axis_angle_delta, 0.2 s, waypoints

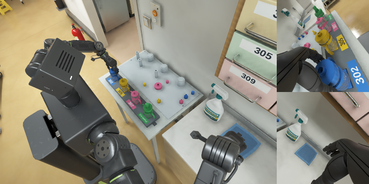R 376 -425 390, 0 0 -100, 100 0 0, 81, tips 13 -10 103, 18 89 104, 3 90 105, -11 90 102, -24 88 86. L 366 441 104, 0 1 -100, -29 96 1, 63, tips 13 -1 105, 20 -77 106, 6 -77 105, -8 -34 51, -18 -33 47. Base. Camera 101 -452 1009, 26 54 -80, 79 -60 -15

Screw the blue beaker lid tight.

right position: 0.0 -0.1 0.0
left position: -0.1 0.0 0.0; rotation: 0.00 -0.01 1.00 47.8; gripper: 6.4; thumb: 0.0 0.0 0.0; index: 0.0 -0.1 0.0; middle: 0.0 0.0 0.0; ring: 0.0 0.0 0.4; little: 0.0 0.0 0.1
base: 0.0 0.0 0.0
